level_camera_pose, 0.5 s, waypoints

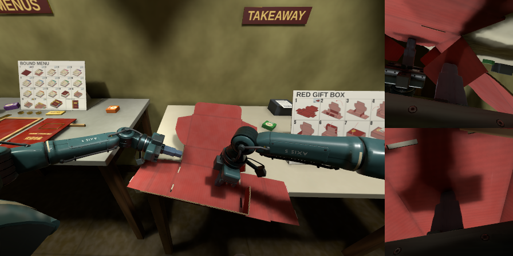R 92 438 309, -23 97 7, -17 3 -98, 0. L -54 397 409, 93 38 -2, 3 -1 100, 0. Base. Head 17 34. Camera 455, 0 56 83, 100 0 0
R523609327477597507483503402000 L487599352593538498503499600000 B500500500 E500500

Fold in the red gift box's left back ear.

R523613327477597505483501401000 L487600353592538498503499600000
